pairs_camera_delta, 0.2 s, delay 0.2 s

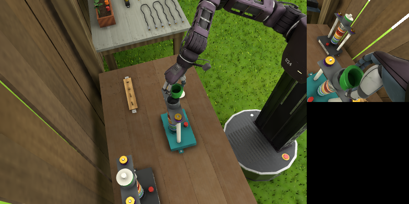R 90 -52 892, 11 54 83, -85 48 -20, 52, tips 13 6 105, 21 70 105, 5 70 105, -8 35 47, -18 35 43. Base. Camera 1099, -10 -54 -83

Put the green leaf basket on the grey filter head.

position x=-14 y=+15 z=+6 rotation rx=-0.3 ry=+0.0 rz=+0.4 grip=-14 thumb thumb_x=+1 thumb_y=+12 thumb_z=+0 index index_x=-1 index_y=-7 index_z=+0 middle middle_x=+0 middle_y=-5 middle_z=-1 ring ring_x=+0 ring_y=+0 ring_z=+0 little little_x=+0 little_y=+0 little_z=+0 | base forward=+0 left=+0 turn_left=+0.0
